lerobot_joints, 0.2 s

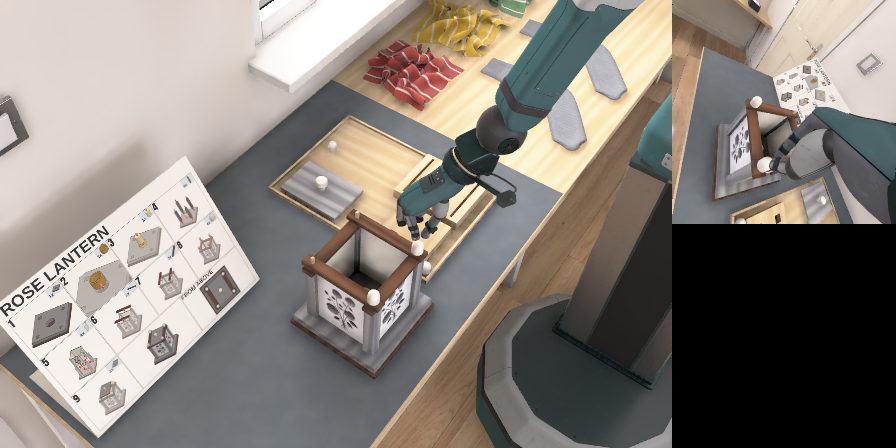R joints 42 33 124 -15 -1, 442 -323 241, -1 -1 -100, 75 -66 0, 0, tips 15 36 124, 17 52 126, 6 44 71. Torso joints 779. Base. Camera 1123 52 1197, -49 -40 -77, -63 78 -1
{"j1.pos": 41.9, "j2.pos": 33.5, "j3.pos": 124.1, "j4.pos": -14.6, "j5.pos": -1.0, "grip.pos": 0, "thumb_x.pos": 15.3, "thumb_y.pos": 36.2, "thumb_z.pos": 124.5, "index_x.pos": 16.5, "index_y.pos": 52.5, "index_z.pos": 125.9, "middle_x.pos": 6.0, "middle_y.pos": 43.7, "middle_z.pos": 70.6, "t1.pos": 779.1, "forward.pos": 0.0, "left.pos": 0.0, "turn_left.pos": 0.0}

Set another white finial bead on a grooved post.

{"j1.pos": 41.9, "j2.pos": 32.5, "j3.pos": 124.3, "j4.pos": -13.6, "j5.pos": -1.0, "grip.pos": 15, "thumb_x.pos": 14.9, "thumb_y.pos": 26.1, "thumb_z.pos": 124.6, "index_x.pos": 14.8, "index_y.pos": 67.3, "index_z.pos": 125.7, "middle_x.pos": 6.3, "middle_y.pos": 43.8, "middle_z.pos": 74.4, "t1.pos": 779.5, "forward.pos": -0.1, "left.pos": 0.0, "turn_left.pos": 0.0}
